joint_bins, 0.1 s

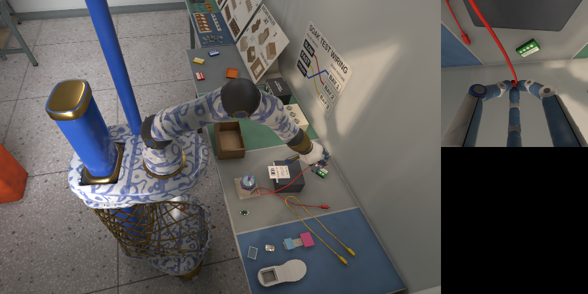R joints 24 43 29 108 -135 14 59, 677 -6 946, 67 4 -74, 32 88 34, 4, tips 0 -13 145, 10 7 146, -4 2 142. Torso joints 585. Base. Camera 208 -567 1808, 6 60 -80, 100 -5 4

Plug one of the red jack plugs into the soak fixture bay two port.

122 128 131 132 127 133 132 0 128 128 128 128 128 128 128 128 128 129 128 128 128
